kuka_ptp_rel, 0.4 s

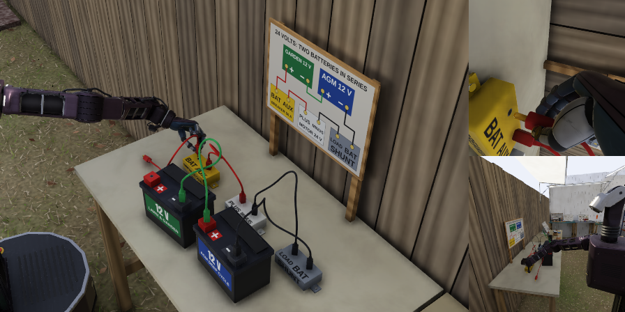R joints 77 13 -118 49 27 -62 46, 685 -215 883, 16 -80 -57, 98 19 0, 12, tips 12 26 104, 20 51 105, 5 51 105, -8 36 47, -18 35 43. Torso joints 703. Base. Camera 257 -1641 2115, 28 71 -65, 93 -37 0

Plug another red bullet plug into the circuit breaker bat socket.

PTP_REL {A1 -1.72, A2 -1.18, A3 0.11, A4 -3.21, A5 -0.59, A6 1.61, A7 0.16}
GRIP(0.0)
